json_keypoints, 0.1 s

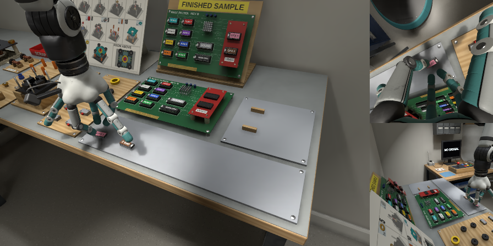R 394 244 39, 0 0 -100, 88 48 0, 25, tips 0 -21 147, 113 -37 129, 12 16 147, -12 17 146, -112 -37 130. Camera 269 -257 406, 48 60 -64, 74 -67 -7
{"arm": {"points": [394.1, 244.5, 158.8, 373.8, 233.4, 38.8, 413.6, 255.3, 38.7], "thumb": [0.0, -20.7, 146.8], "index": [112.8, -36.8, 128.9], "middle": [12.3, 16.4, 146.7], "ring": [-12.3, 17.0, 146.5], "little": [-112.3, -36.7, 129.6]}}

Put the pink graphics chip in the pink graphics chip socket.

{"arm": {"points": [392.0, 246.7, 137.7, 372.0, 235.8, 17.8, 411.7, 257.8, 17.7], "thumb": [0.0, -20.9, 146.9], "index": [112.8, -36.9, 128.8], "middle": [12.6, 16.6, 146.8], "ring": [-12.6, 16.6, 147.1], "little": [-112.6, -36.8, 129.3]}}
